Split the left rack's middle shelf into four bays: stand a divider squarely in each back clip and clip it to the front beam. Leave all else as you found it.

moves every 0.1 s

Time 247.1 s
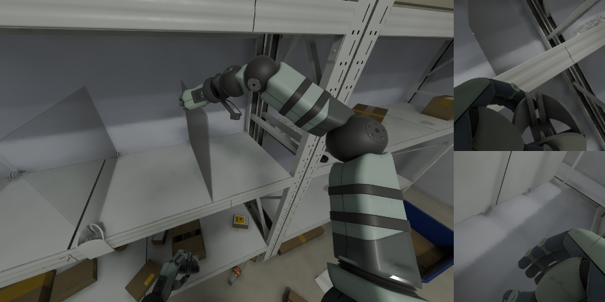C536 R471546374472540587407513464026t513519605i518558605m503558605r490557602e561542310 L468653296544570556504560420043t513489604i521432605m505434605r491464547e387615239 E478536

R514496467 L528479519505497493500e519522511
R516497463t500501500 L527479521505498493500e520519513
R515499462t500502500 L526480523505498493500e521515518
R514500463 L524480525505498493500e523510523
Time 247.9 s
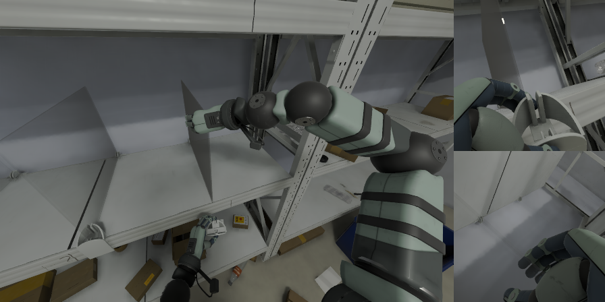C536 R482550347469530590407511464024t513521605i518558605m503558605r490558602e582547304 L489636319553553567522568430043t513489604i521432605m505434605r491464547e405625255 E478536

R505517485508498505500 L513488519503499496500e514498513
R502510491505499503500 L506494509
L500497501501500499500
L498499498
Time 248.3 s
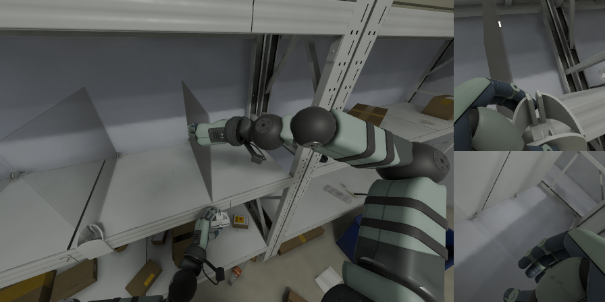C536 R483554344466523591407510464024t513521605i518558605m503558605r490558602e587552303 L491634323554550568524569431043t513489604i521432605m505434605r491464547e409625258 E478536

R498499498
hold
hold
hold
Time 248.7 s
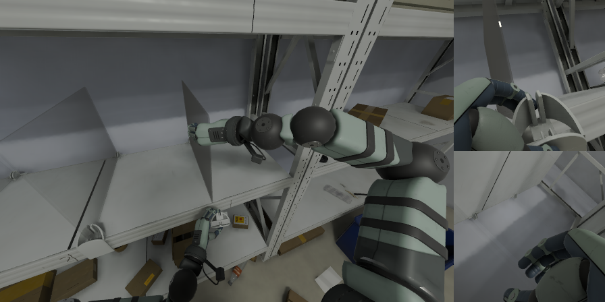C536 R483554344466523591407510464024t513521605i518558605m503558605r490558602e587552303 L491634323554550568524569431043t513489604i521432605m505434605r491464547e409625258 E478536

L499500498
R498499498
hold
hold
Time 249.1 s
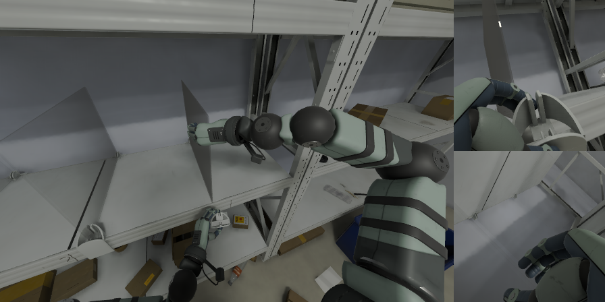C536 R482554344467523591407510464024t513521605i518558605m503558605r490558602e587552303 L491634323554550568524569431043t513489604i521432605m505434605r491464547e409625258 E478536

hold
Rt500504500i500498500m500496500r500498501
Rt500505500i500496500m500495500r500496501
Rt500505500m500495500
Rt500505500i500496500m500495500r500494500
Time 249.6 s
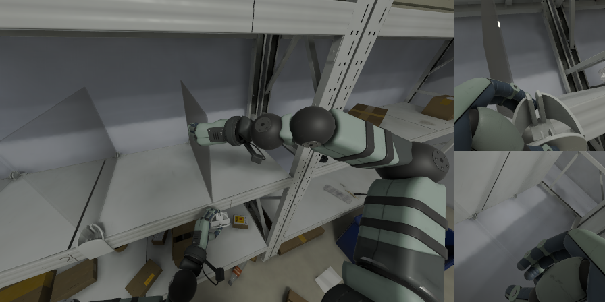C536 R482554344466523591407510464016t513525605i518555605m503553605r490555603e587552303 L491634323554550568524568431043t513489604i521432605m505434605r491464547e409625258 E478536

Rt500505500i500496500m500495500r500494500
Rt500505500i500496500m500495500r500494500
Rt500505500i500496500m500495500r500494500
Rt500505500i500496500m500495500r500494500
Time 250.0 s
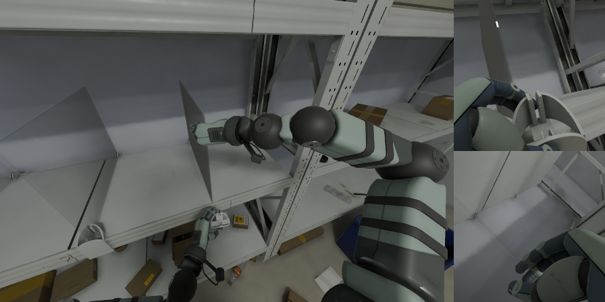C536 R482554344466523591407510464006t513530605i518550605m503547606r490548603e587552303 L491634323554550568524568431043t513489604i521432605m505434605r491464547e409625258 E478536

Rt500505500i500496500m500494500r500494499
Rt500503500i500495500m500499500
Rt500500499i500495500m500500499
Ri500495500r500499500
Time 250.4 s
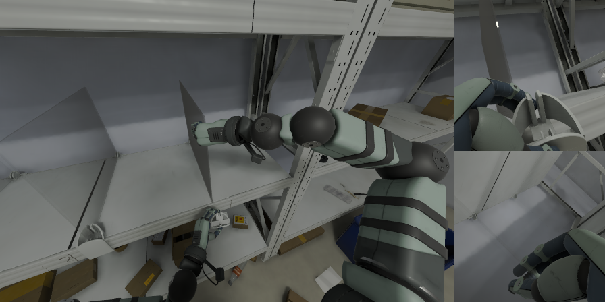C536 R482554344466523591407510464002t513531605i518546606m503545606r490543602e587552304 L491634323554550568524569431043t513489604i521432605m505434605r491464547e409625258 E478536

Rt501517494i499494497m500494497r500498499
Rt503530487i498488493m501490496r500497499
Rt505537480i498483490m501488495r501496498
Rr501495498
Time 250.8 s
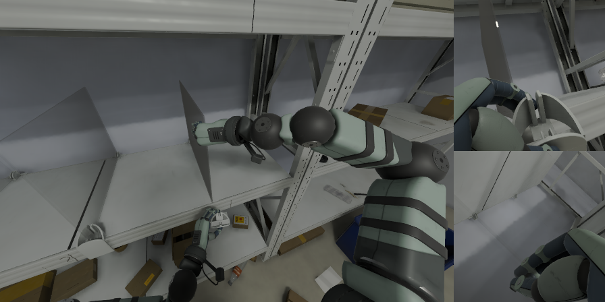C536 R482554344466523591407510464000t513534605i516545605m504544606r489543602e587552303 L491634323554550568524569431043t513489604i521432605m505434605r491464547e409625258 E478536

R499495501499500499500t504534480m500488493r501494497 L498500500499498500500
R497489506498500498500 L495502503498496500500
R496480511497500498500m500488493e487492504 L492503506497494500500
R495474516495500496500 L491503507497493500500
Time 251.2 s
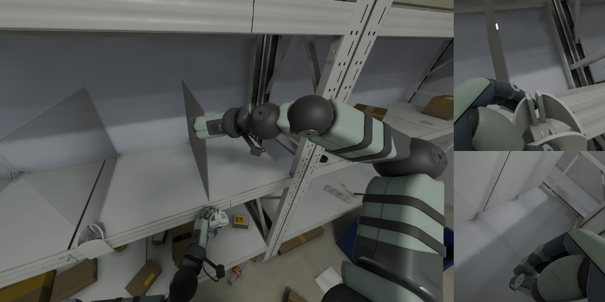C536 R482550347467527591408511463000t514534605i518545605m504543605r490542602e584549304 L489635324550552569528566430043t514489604i521432605m505434605r491464547e410626259 E478536

R495473518495500495500 L492502508498495500500
R496477516496501496500 L494500509499498500500
R497483511497501497500m503489494r501497499 L495498509
R498489507 L496497507
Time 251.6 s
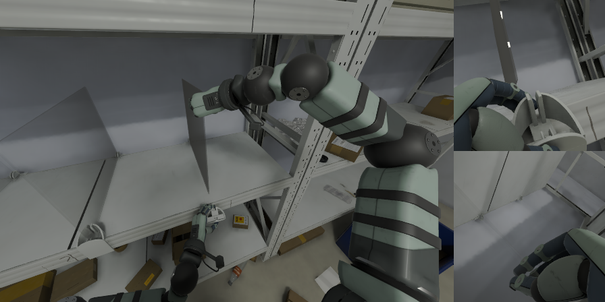C536 R481541354469535589408515463000t514534605i518546605m501543605r490541601e576542304 L487636329547553571531565430043t513489604i521432605m505434605r491464547e410625260 E478536

R499494503 L497498504
R500498501500500500500
Lt501464489i497517497m501516496
Rt502533481i498481490
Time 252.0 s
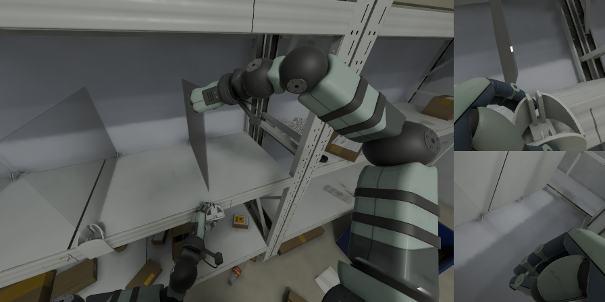C536 R480539356469535588409515462000t514534605i518546605m502543605r490541602e575541304 L486636330546554571531565430043t513489604i520432605m505434605r491464547e409624260 E478536

hold
hold
hold
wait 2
R500499500
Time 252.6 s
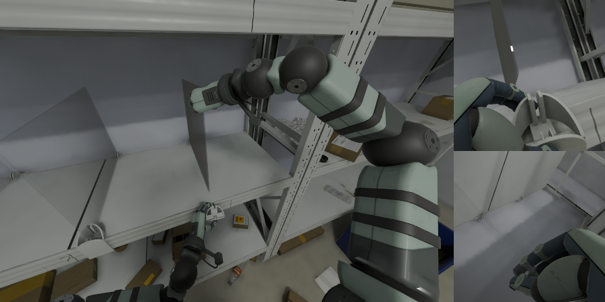C536 R480539356469535588408515462000t514534605i519546605m502543605r490541602e575541304 L486636330547554570531565430044t512489604i519431605m506434605r491464547e409624260 E478536

R502499500500499500500
R503500501
R503500501500499500500t501533481m502488493
R502500500
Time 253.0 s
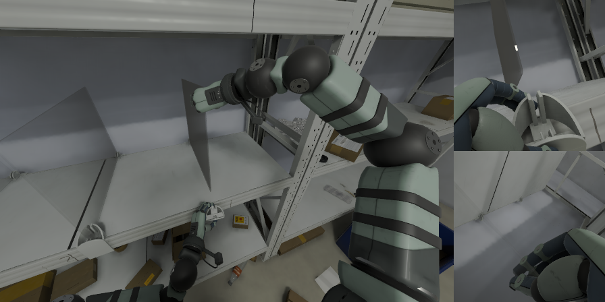C536 R482540356468535588409515461000t514534605i519545605m503543605r490541602e576542304 L486636330547554570531565430044t512489604i519431605m506434605r491464547e409624260 E478536

Lt504464489
hold
hold
L500497499497496498500
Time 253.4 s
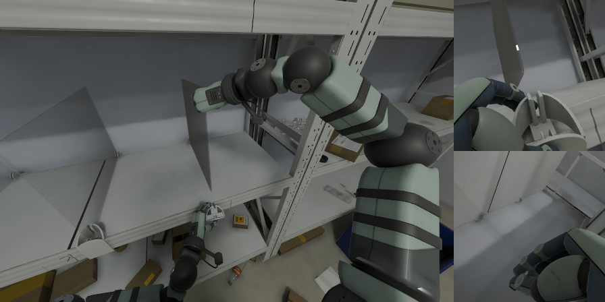C536 R482540356468535588409515461000t514534605i519545605m503543605r490541602e577542304 L486636330546554571531565430044t513489604i519431605m506434605r491464547e409624260 E478536

L501496499494492497500
L502495499494491496500e521517500
L502496499494491496500e523521496
Rt500533481 L501496499e516515495
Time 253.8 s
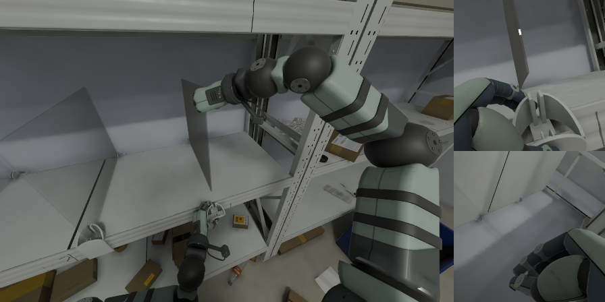C536 R482540356468535588409515461000t514534605i519545605m503543605r490541602e576542304 L487634330541558571543556429044t513489604i519431605m506434605r491464547e417630260 E478536

L499496500498498499500e505507496
L496495502495499498500e497499500
L496493505491500496500e491492503
L496492508489501494500e487491501
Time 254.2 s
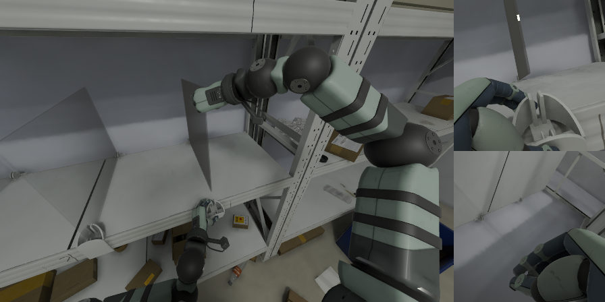C536 R482540356468535588409515461000t514534605i519545605m503543605r490541602e576542304 L486632332543563565546546424044t513489604i519431605m506434605r491464547e418630260 E478536

L496492509487500494500e488500492
L496493509486500495500
L496494510487500495500
L495496509488500495500e538537477
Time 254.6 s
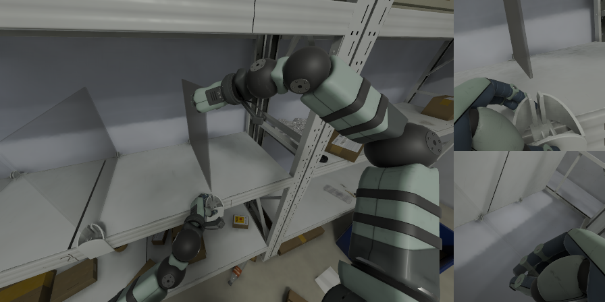C536 R482540356468535588409515461000t514534605i519545605m503543605r490541602e577542304 L485631337548571551549526417044t514489604i519431605m505434605r491464547e419636254 E478536

L494498509489500495500e550532483
L494500509492500497500e541519491
Rt499533481m501487492 L494500508e522507498
L494500509e508500502
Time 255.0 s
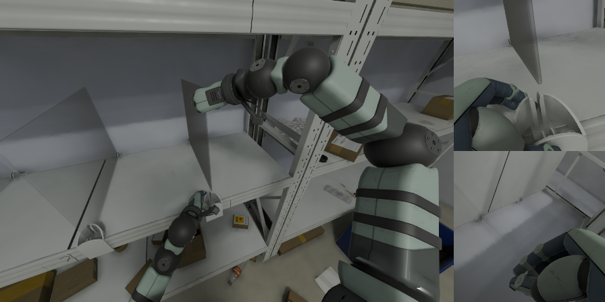C536 R482540356468535588409515461000t514534605i519545605m504543605r490541602e576542305 L483630340551574543550515415044t515489604i519431605m506434605r491464547e435645249 E478536

L494500510e503499503
L494500510501501501500e505499503
Rm500488493 L495500509501502501500
L495500509501502500500t500463489i499517497m499516496
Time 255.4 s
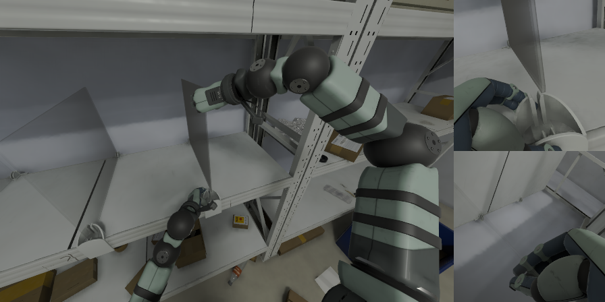C536 R482540356468535588409515461000t514534605i519545605m503543605r490541602e576542305 L481630344552574542548515414044t515490604i519432605m506435605r491464547e439646250 E478536

L495500508501502500500
Rm502487492 L495500507
Li499513497m500512496
L497501502500498500500
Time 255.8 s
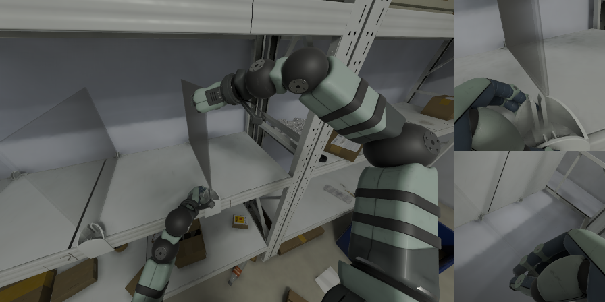C536 R482540357468535588409515461000t514534605i519545605m503543605r490541602e576542305 L481630345553574541546515413044t514493605i519435605m505438605r491464547e443646250 E478536

L498501498498497500500
L499501496497496500500
L500500495497497499500t500460487i499514498
L499500496
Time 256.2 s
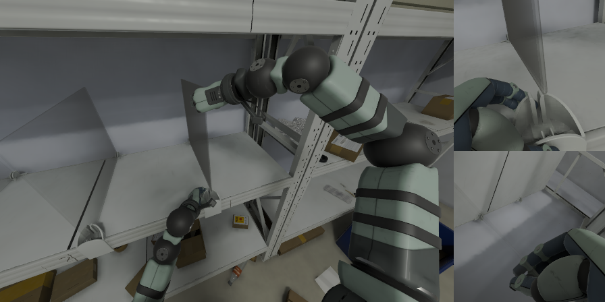C536 R482540356468535588409515461000t514534605i519545605m503543605r490541602e576542304 L482630343553575539550510414043t512488604i521431605m506433605r491464547e443646250 E478536

Lt502464488i498517497m499517495
Rt498532481 L497500500502500502500
L496500504504501502500
L495500505504502502500
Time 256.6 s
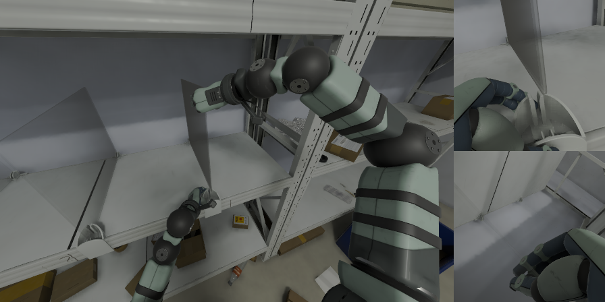C536 R482540356468535588409515461000t514534605i519545605m503543605r490541602e576542305 L481630344553575541548513413044t513490604i520432605m505435605r491464547e442646250 E478536

L495500505
hold
L497500501500498500500t501462489i499514498m500513496
hold
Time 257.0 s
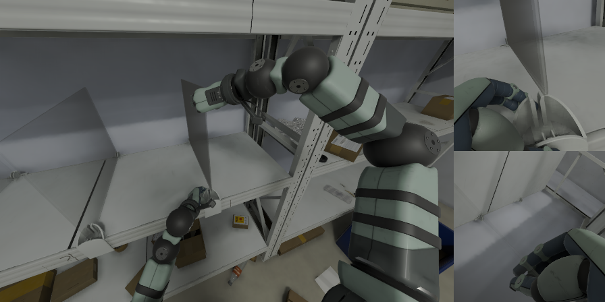C536 R482540357468535588409515461000t513534605i519545605m503543605r490541602e576542305 L481630344553575541548513413044t513491604i520433605m505436605r491464547e442646250 E478536

L497500501500499500500
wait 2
Lt501467492i498512498m499512497
Lt500486499i499505500m500505499
Lt500501500i500499500m501500500
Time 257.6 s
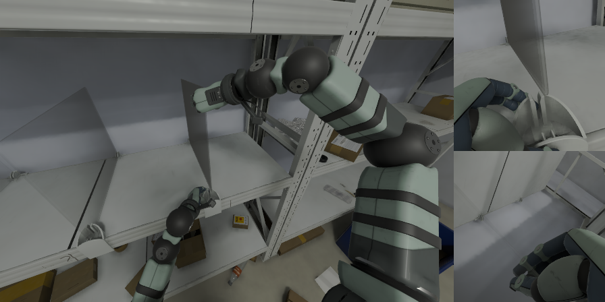C536 R482540357468535588409515461000t513534605i519545605m503543605r490541602e576542305 L481630344553574540548512413044t513492604i520433605m505436605r491464547e443646250 E478536

Lm500499500
Li500499500
Lt499499500i500498500m500498500
Lt499500500i500497500m500497500
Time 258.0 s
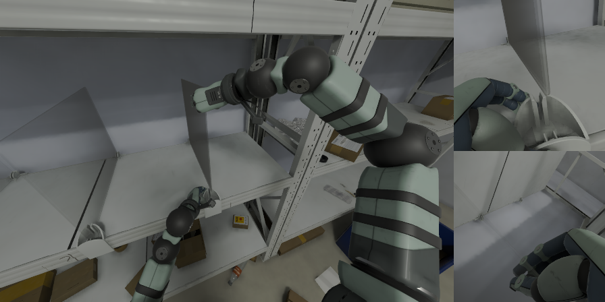C536 R482540356468535588409515461000t513534605i519545605m503543605r490541602e576542304 L481630344553575541549513414049t514495604i520432605m505435605r491464547e442646250 E478536

L499500499t499503500i500494500m500494500r500501502
L499500499t499505500i500492500m500491500r500502505
Lt499507500i500490500m500489500r500502505
Li500491500m500490500r500501505
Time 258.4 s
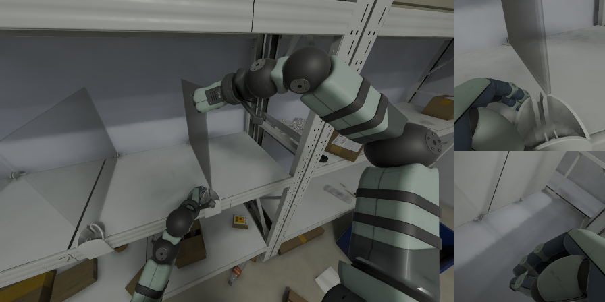C536 R482540356468535588409515461000t513534605i519545605m503543605r490541602e576542304 L481631344553575541549513414063t513500604i520423605m506425605r492465551e442646250 E478536

Rt498532482m501486491r500498499 Lt500502500i500495500r500501504
Li500499500
Li500502500
Lr500500501
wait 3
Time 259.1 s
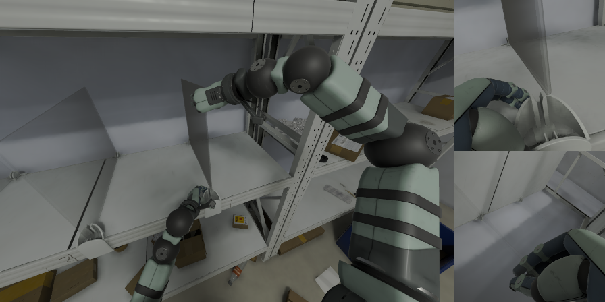C536 R482540356468535588409515461000t513534605i519545605m504543605r490541602e576542304 L481631344552575541549513414070t513502604i520420605m506419605r492466555e442646250 E478536

Le493497504
Le484493507
L499499499e482491509
Le482490510
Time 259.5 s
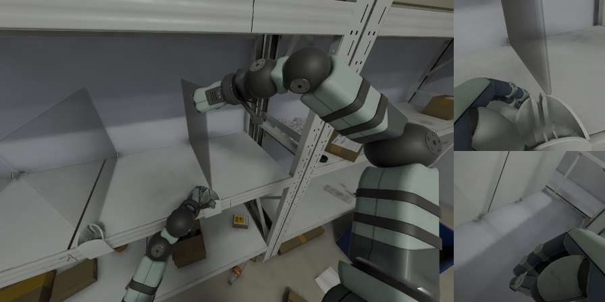C536 R482540356468535588409515461000t513534605i519545605m504543605r490541602e576542304 L481631344552575541549513414070t513502604i520420605m506419605r492466555e436644252 E478536

Le481488511
Le481486512
L500499499e480483512
Le479481513
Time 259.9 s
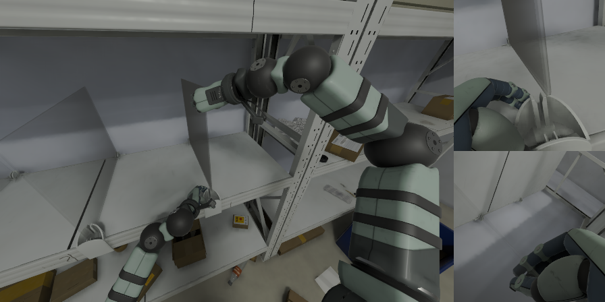C536 R482540356468535588409515461000t513534605i519545605m504543605r490541602e576542304 L481630344552575541549514414070t513502604i520420605m506419605r492466555e427638257 E478536

L500499499e478478514
R499499499 Le478475514
Le478471514
Le479469513
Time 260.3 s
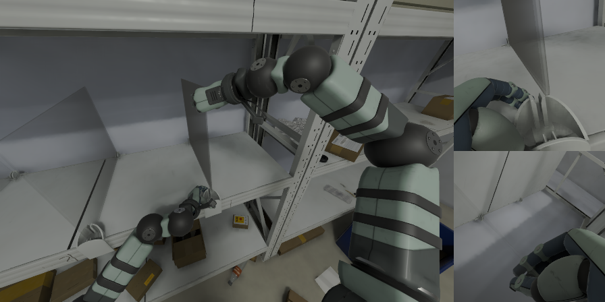C536 R482539356468535588409515461000t513534605i519545605m504543605r490541602e576542304 L481630344552575541549514414070t513502604i520420605m506419605r492466555e418627263 E478536

L500499498e480466513
Le481463512
Le484461512
Le487460511
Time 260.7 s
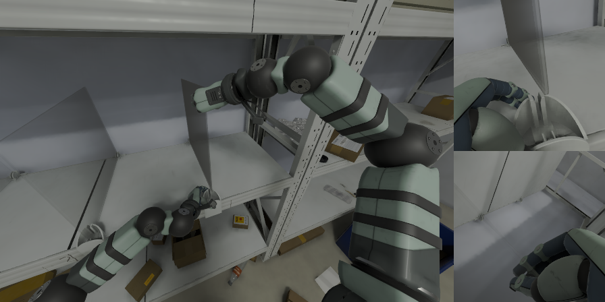C536 R482540356468535588409515461000t513534605i519545605m504543605r490541602e577542304 L481631344552575542549514414070t513502604i520420605m506419605r492466555e410611268 E478536

Le490459510
Le493458509
L500499499e498458508
L500499499499501500500e501456507
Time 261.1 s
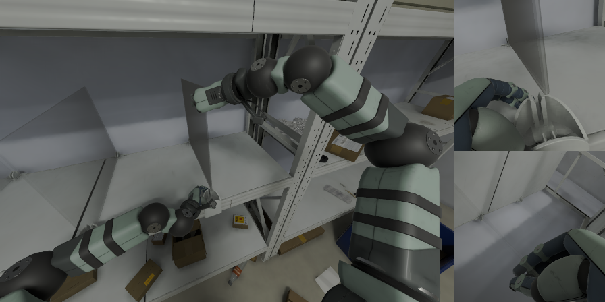C536 R482540356468535588409515461000t513534605i519545605m504543605r490541602e577542304 L481631344552575542549514414070t513502604i520420605m506419605r492466555e407593272 E478536

Le504456506
L499499498500500500500e507457504
R498499499 L494498495e501472500
R496499498501501499500 L488495493
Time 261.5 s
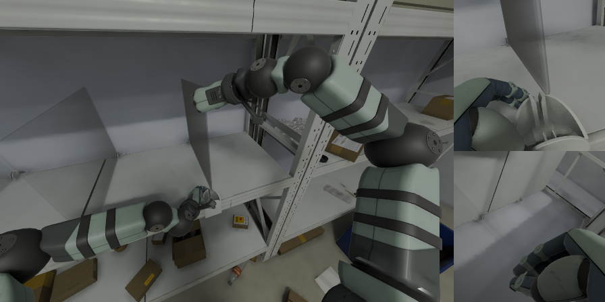C536 R482540356468535588409515461000t513534605i519545605m504543605r490541602e576542304 L480630343552575541549513414070t513502604i520420605m506419605r492466555e408577273 E478536

L484492490
L484488490
R499502497 L488483491
R502504496501500501500 L492480492
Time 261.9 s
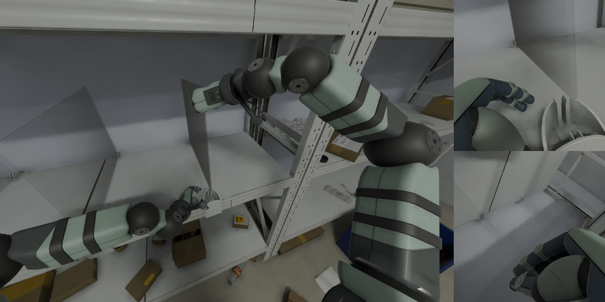C536 R481540356469535588409516462000t513534605i519545605m504543605r490541602e577542304 L474625340553575541549513414070t513502604i520420605m506419605r492466555e403573269 E478536

R503505495 L494480494
R502504495501500501500 L496484495
R500502496 L497491496
hold
